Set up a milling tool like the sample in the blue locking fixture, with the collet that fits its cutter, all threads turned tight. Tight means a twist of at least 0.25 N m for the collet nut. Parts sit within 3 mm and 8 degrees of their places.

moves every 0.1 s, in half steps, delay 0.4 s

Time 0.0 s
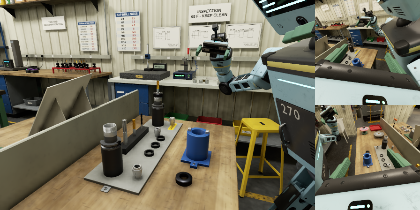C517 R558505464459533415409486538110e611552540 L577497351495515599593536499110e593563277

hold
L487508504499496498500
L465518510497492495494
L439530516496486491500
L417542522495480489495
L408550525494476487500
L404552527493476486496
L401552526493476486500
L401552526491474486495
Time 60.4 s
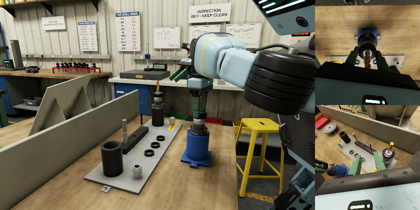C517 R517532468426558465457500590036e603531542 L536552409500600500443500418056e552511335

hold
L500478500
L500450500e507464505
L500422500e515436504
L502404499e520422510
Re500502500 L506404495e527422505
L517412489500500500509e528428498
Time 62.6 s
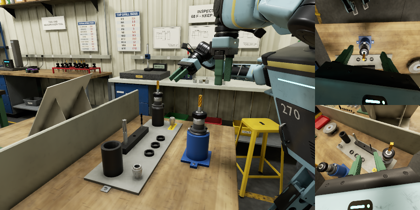C517 R517532468426558465457500590036e603530542 L550522398500600500443500418080e563485324

hold
hold
hold
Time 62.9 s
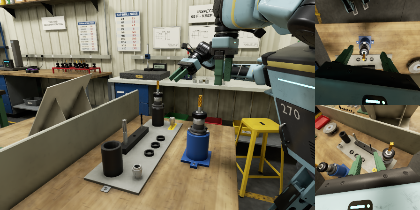C517 R517532468426558465457500590036e603530542 L550522398500600500443500418080e563485324

done
